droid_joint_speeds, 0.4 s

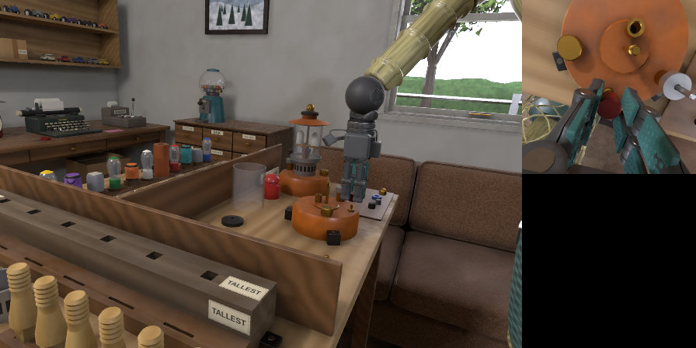R joints 147 18 37 128 -48 -46 48, 536 -51 103, -1 -1 -100, 29 -96 1, 24. Torso joints 507. Camera 170 701 358, 64 -72 -27, -73 -68 5

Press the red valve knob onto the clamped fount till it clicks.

[0.00, -0.01, 0.00, 0.01, -0.02, 0.02, 0.01, 1.00, -0.001]
